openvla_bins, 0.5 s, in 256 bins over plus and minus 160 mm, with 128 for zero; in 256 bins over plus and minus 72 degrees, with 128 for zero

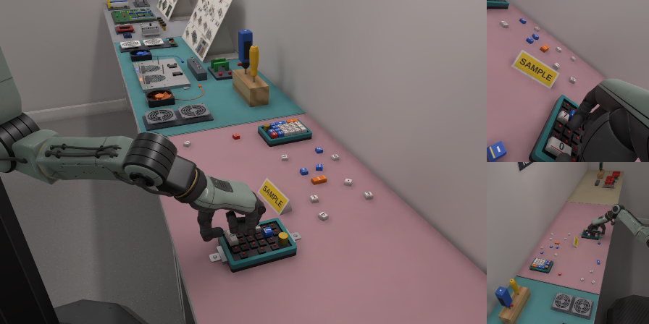R -19 144 814, 8 82 56, 95 -24 22, 23, tips 22 27 129, 23 84 130, 8 53 82, -13 49 73. Base. Camera 603, 0 -84 -54

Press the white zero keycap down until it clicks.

129 125 128 129 129 127 76 126 126 133 126 132 132 128 127 132 128 127 131 128 128 128
